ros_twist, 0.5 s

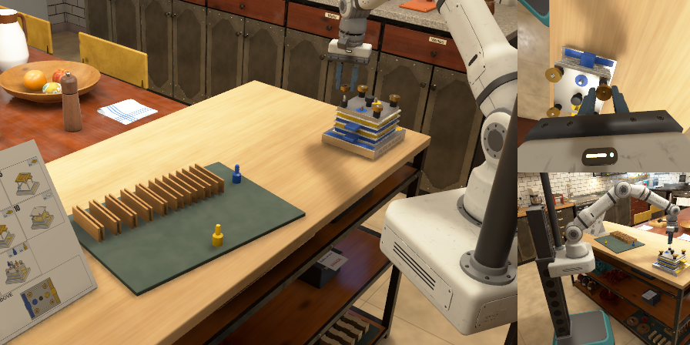R 723 -29 172, 0 -1 -100, 64 76 -1, 29. Base. Camera -692 854 775, 80 -36 -48, -38 -92 5

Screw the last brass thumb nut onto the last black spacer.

twist: {linear: {x: 0.002, y: -0.004, z: -0.017}, angular: {x: 0.00, y: 0.00, z: 0.00}}
gripper: {position: 0.000}
cmd_vel: {linear: {x: 0.000, y: 0.000}, angular: {z: 0.000}}
